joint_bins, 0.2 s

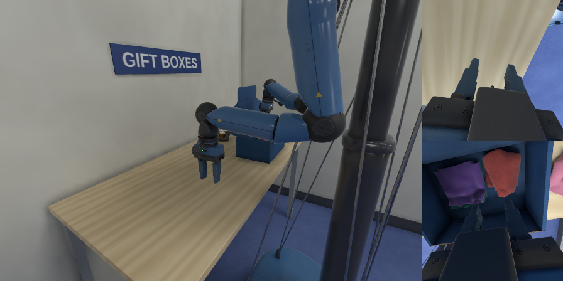R joints 40 -1 110 4 -104 -40, 365 -435 188, 11 0 -99, 2 -100 0, 41. L joints 8 -21 119 0 -98 -96, 304 248 136, 0 0 -100, -100 -4 0, 45. Torso joints 841. Base. Camera -65 743 471, 56 -77 -31, -82 -57 -4

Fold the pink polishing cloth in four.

130 129 128 128 128 120 110 128 128 128 128 128 128 122 128 128 128 128
